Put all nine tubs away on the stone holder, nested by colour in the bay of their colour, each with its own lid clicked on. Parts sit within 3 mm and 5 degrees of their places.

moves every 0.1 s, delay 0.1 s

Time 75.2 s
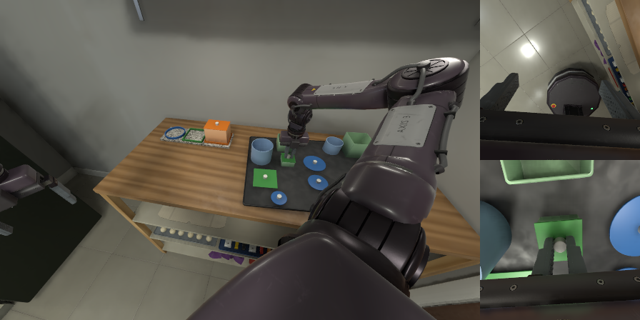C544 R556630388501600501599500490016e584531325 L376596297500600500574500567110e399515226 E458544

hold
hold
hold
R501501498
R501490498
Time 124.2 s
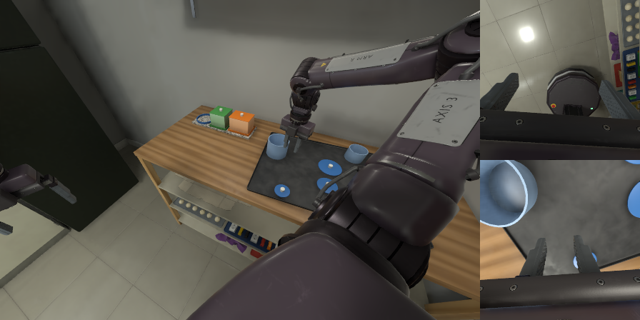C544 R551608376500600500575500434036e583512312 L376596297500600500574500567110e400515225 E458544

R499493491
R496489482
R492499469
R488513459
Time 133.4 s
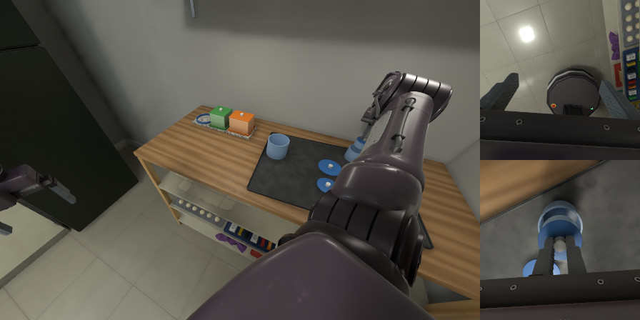C544 R639610394500600500575500434015e583536326 L376596297500600500574500567110e399515225 E458544

R499498497
hold
hold
R499505497
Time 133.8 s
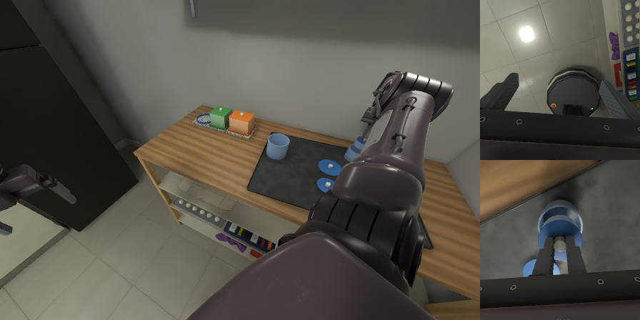C544 R639610394500600500575500434015e583536326 L376596297500600500574500567110e399515225 E458544

R500513497
R500523497
R500528497
R499527497
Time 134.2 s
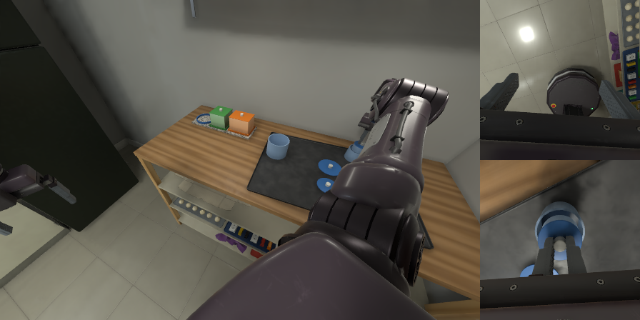C544 R639620394500600500575500434015e584540327 L376596297500600500574500567110e399515225 E458544

R499522498
R499514498
R500507497
R499502497
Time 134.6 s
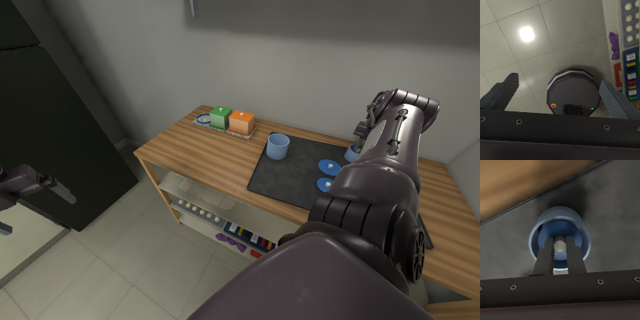C544 R639627394500600500575500434015e584544327 L376596297500600500574500567110e399515225 E458544

R499500497
hold
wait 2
R499499497
hold
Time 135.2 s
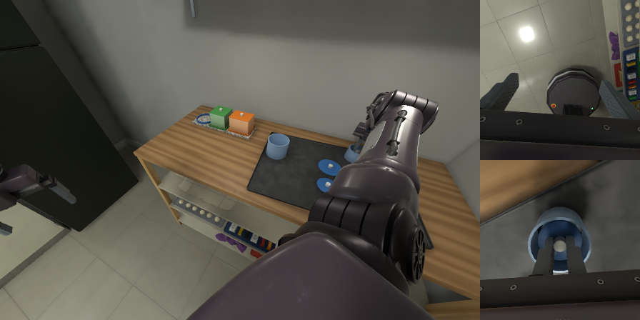C544 R639628394500600500575500434015e585545327 L376596297500600500574500567110e399515225 E458544

R499500497
R499501498
hold
R500500497500500500511
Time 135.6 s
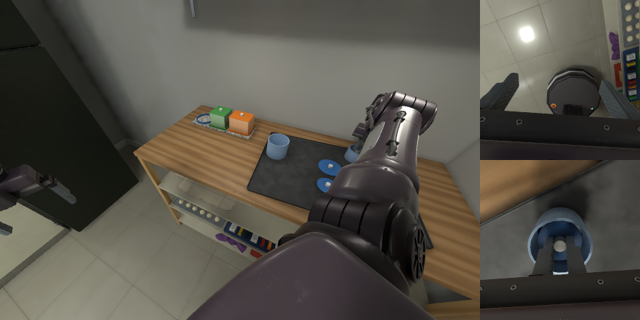C544 R639629394500600500575500434015e585546327 L376596297500600500574500567110e399515225 E458544

hold
hold
hold
hold
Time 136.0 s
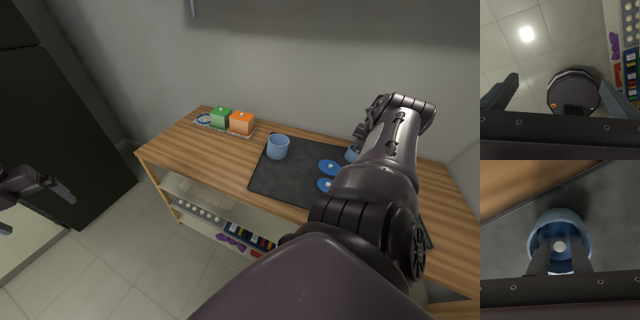C544 R639629394500600500575500434026e585546327 L376596297500600500574500567110e399515225 E458544

hold
hold
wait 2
R499488497
R497477496501500500510
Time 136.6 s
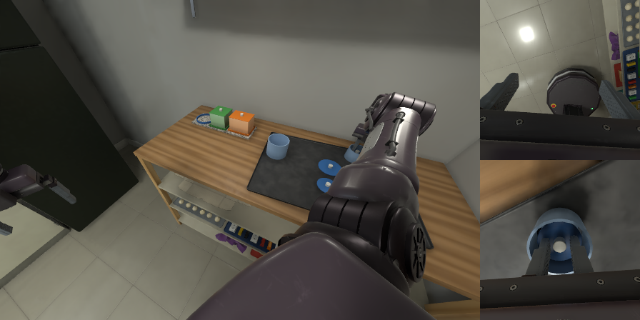C544 R639627394500600500575500434026e584545327 L376596297500600500574500567110e399515225 E458544

R490472492
R484473484e498470493
R479477479
R474487475
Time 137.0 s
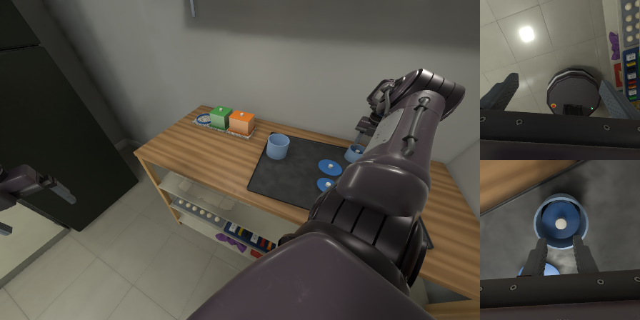C544 R635618390500600501575501434036e585535324 L376596297500600500574500567110e399515225 E458544

R472494473499500500500
R468498470
R462500466
R459503463
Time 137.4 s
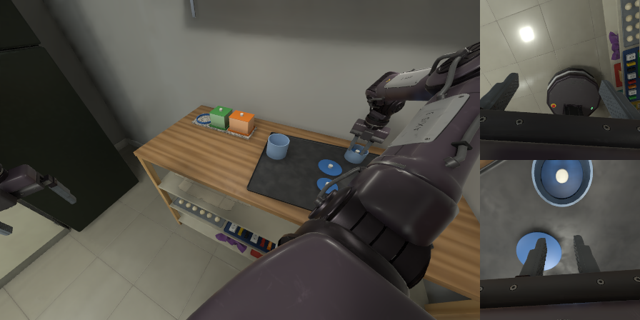C544 R619616376500600501575500434036e591518307 L376596297500600500574500567110e399515225 E458544

R458505462
R458507463
R458509464
R462511466
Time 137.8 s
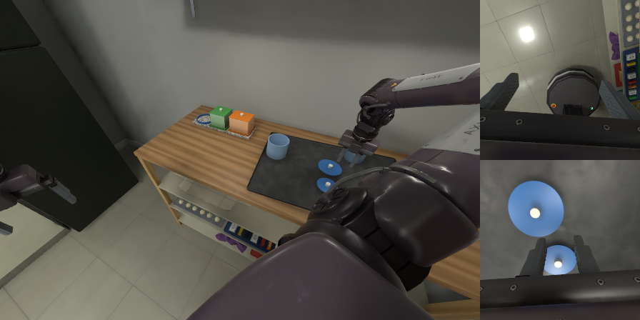C544 R604618363501600501575500434036e594513296 L376596297500600500574500567110e399515226 E458544

R467512470
R475511477
R484510485
R492507492
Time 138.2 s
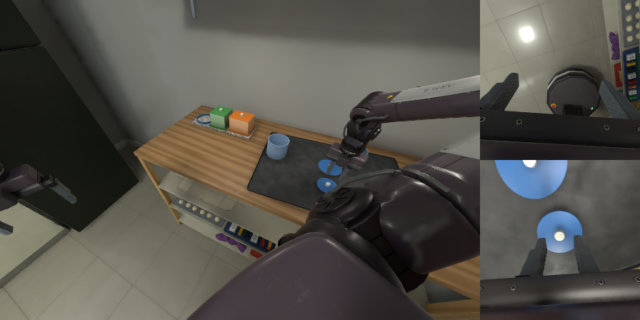C544 R591624352500600500575500434036e596511288 L376596297500600500574500567110e399515226 E458544

R497503496
R499500498
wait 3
R500499499
R501499500
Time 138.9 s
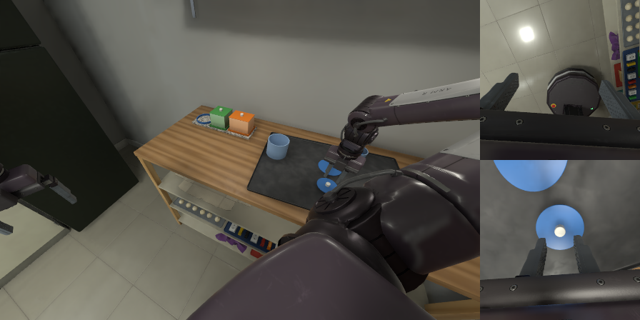C544 R590625351500600500575500434036e597512288 L376596297500600500574500567110e399515226 E458544

hold
hold
R500500499
R500506499
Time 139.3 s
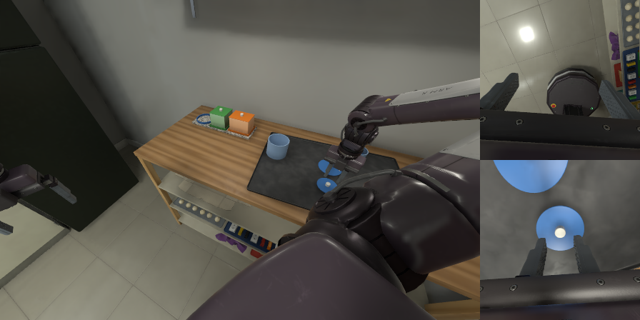C544 R590625351500600500575500434036e597512288 L376596297500600500574500567110e399515226 E458544

R500512499
R500518499
R501520499
R500516498
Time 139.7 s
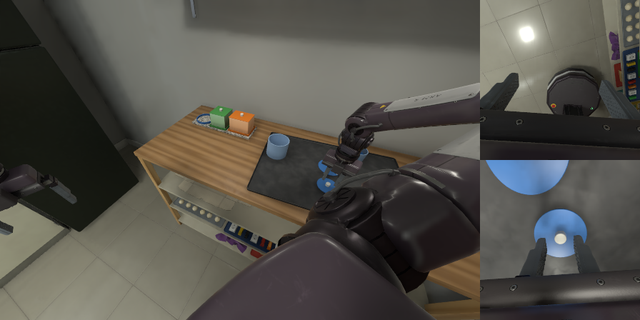C544 R590633351500600500575500434036e598515292 L376596297500600500574500567110e399515226 E458544

R500510498
hold
R500500499
R500499499500500500464
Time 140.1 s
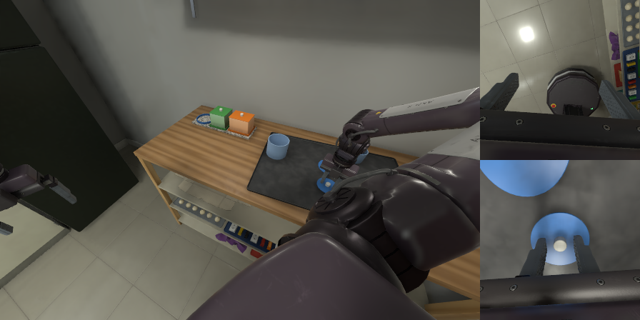C544 R590636351500600500575500434036e598516293 L376596297500600500574500567110e399515226 E458544

hold
hold
hold
hold
hold
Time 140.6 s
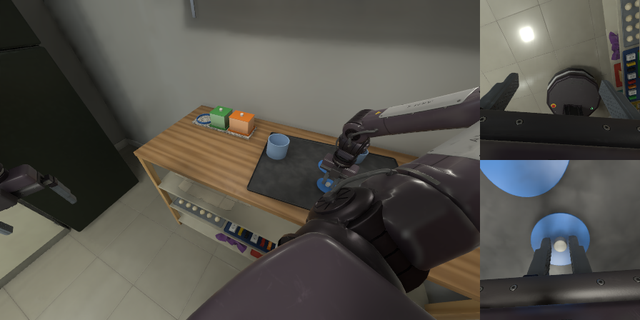C544 R590636351500600500575500434017e598517293 L376596297500600500574500567110e399515226 E458544

hold
hold
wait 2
R500489499
R502478501
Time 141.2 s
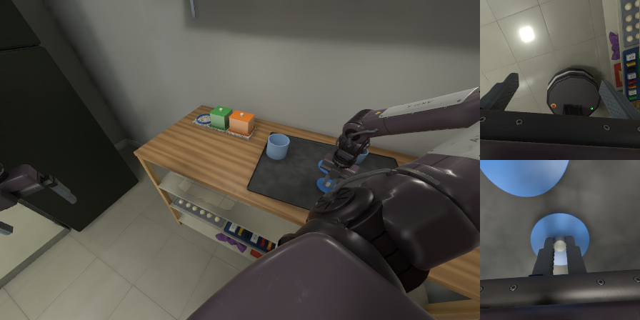C544 R590634351500600500575500434015e598516292 L376596297500600500574500567110e399515225 E458544

R512471508
R522470517
R531472526
R535478531
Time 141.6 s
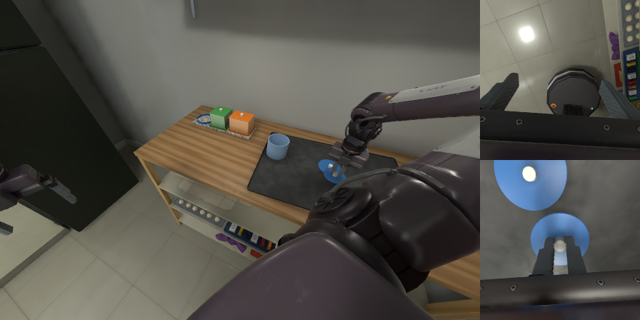C544 R599622359500600500575500434015e596512293 L376596297500600500574500567110e399515226 E458544

R538481532
R539482532
R539483532
R538485532
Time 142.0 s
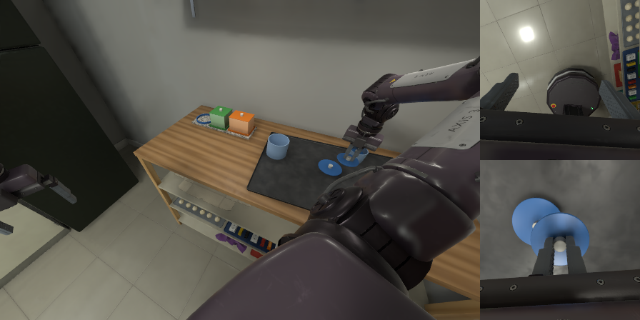C544 R615614373499600499575500434015e591516304 L376596297500600500574500567110e399515225 E458544

R536488530
R534490529
R532493527
R531495525
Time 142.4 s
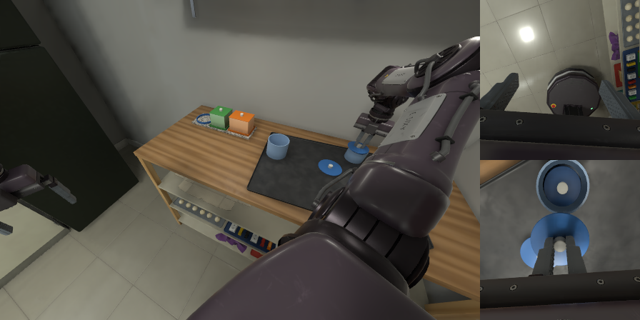C544 R630611387499600499575500434015e585526321 L376596297500600500574500567110e399515225 E458544

R527498521e492533522
R519501514e498527512
R511501507e501520506
Re501511503
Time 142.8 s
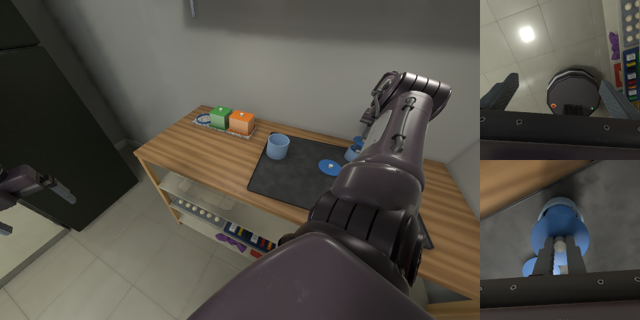C544 R639611394500600499575500434015e583538327 L376596297500600500574500567110e399515225 E458544

hold
R499498498
hold
R500501497
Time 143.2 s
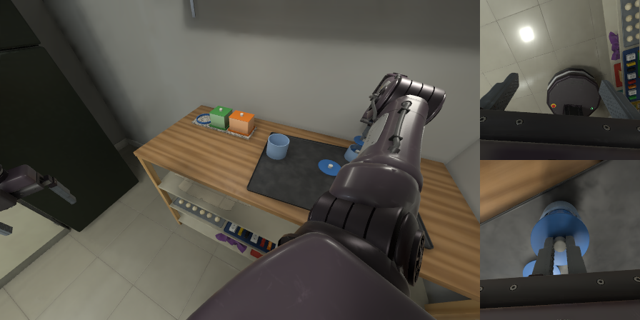C544 R639611394500600500575500434015e583539327 L376596297500600500574500567110e399515225 E458544

R499507497
R499513497
R499517497501500500500
R499516498
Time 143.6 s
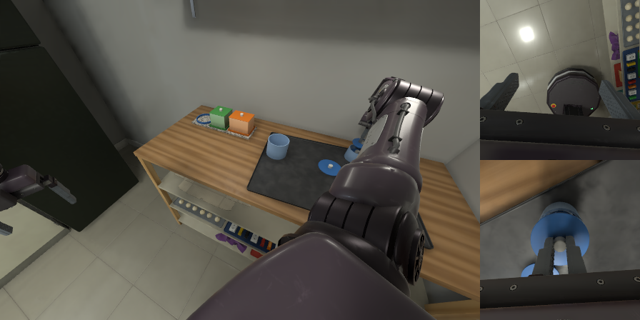C544 R639617394500600500575500434015e583541327 L376596297500600500574500567110e399515225 E458544

R499511498
R499507497
R499506497
R499506497
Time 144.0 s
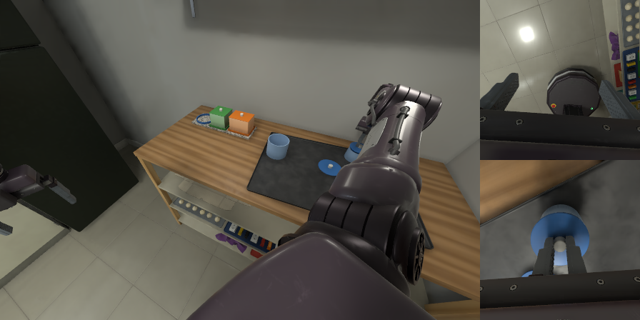C544 R639622394500600500575500434015e584543327 L376596297500600500574500567110e399515225 E458544

R500507497
R499508498
R499512497
R500514497
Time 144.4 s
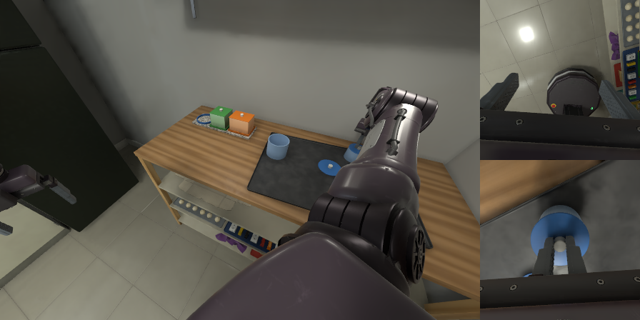C544 R639623395501600501575500434015e585544329 L376596297500600500574500567110e400515226 E458544

hold
hold
R500502497
R497490498
